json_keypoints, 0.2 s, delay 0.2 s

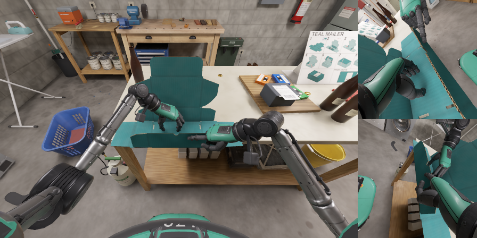R 344 -125 942, -1 -1 -100, 47 88 -1, 0, tips 32 81 83, 20 141 99, 6 40 64, -10 38 59, -21 37 55. L 466 37 918, 0 0 -100, -3 100 0, 50, tips 16 -14 125, 21 -79 125, 4 -79 125, -13 -80 122, -27 -82 109. Base. Head 0 45. Camera 99 0 1385, 67 0 -74, 0 -100 0
{"right": {"points": [345.4, -123.8, 1062.0, 339.6, -133.6, 942.1, 349.0, -115.9, 941.9], "thumb": [32.1, 81.0, 82.9], "index": [19.6, 141.5, 99.2], "middle": [5.5, 40.4, 63.7], "ring": [-9.9, 38.0, 59.0], "little": [-21.0, 37.4, 54.6]}, "left": {"points": [465.7, 37.0, 1037.6, 465.2, 71.7, 917.6, 467.2, 2.3, 917.6], "thumb": [15.8, -14.4, 124.6], "index": [21.4, -79.1, 125.5], "middle": [3.7, -78.7, 125.4], "ring": [-12.5, -80.1, 121.8], "little": [-27.5, -82.2, 108.9]}, "base": [0.0, 0.0, 0.000], "head": [0.002, 0.786]}

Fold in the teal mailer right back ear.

{"right": {"points": [330.1, -148.4, 1060.0, 324.8, -156.8, 940.0, 332.7, -138.5, 940.0], "index": [28.5, 144.0, 95.2], "middle": [5.5, 40.4, 63.6], "ring": [-10.0, 38.0, 59.1], "little": [-20.2, 37.3, 54.7]}, "left": {"points": [467.1, 37.1, 1030.9, 466.1, 74.4, 911.3, 468.4, 2.2, 910.6], "thumb": [13.8, -13.4, 123.6], "index": [21.5, -81.6, 125.3], "middle": [3.5, -79.1, 125.2], "ring": [-12.5, -79.4, 121.8], "little": [-27.4, -82.3, 108.9]}, "base": [-0.1, 0.0, 0.000]}
